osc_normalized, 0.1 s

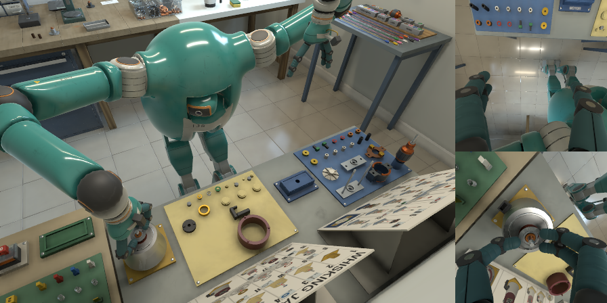R 485 -345 97, -12 9 -99, -77 62 15, 26, tips 0 -24 129, 12 20 130, -12 19 130. L 259 314 274, 0 0 -100, 0 -100 0, 126, tips 0 75 145, 12 -74 147, -12 -74 147. Base. Camera 849 -295 709, -61 32 -72, 46 89 1

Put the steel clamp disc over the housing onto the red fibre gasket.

[0.002, -0.002, -0.004, -0.029, -0.038, -0.001, 0.82, 0.000, 0.000, 0.000, 0.000, 0.000, 0.000, 0.000, 0.000, 0.000, 0.000, 0.000, 0.000, 0.000, 0.000, 0.000, -1.00, 0.000, 0.000, 0.000, 0.000, 0.000, 0.000, 0.000, 0.000, 0.000, 0.000, 0.000, 0.000]
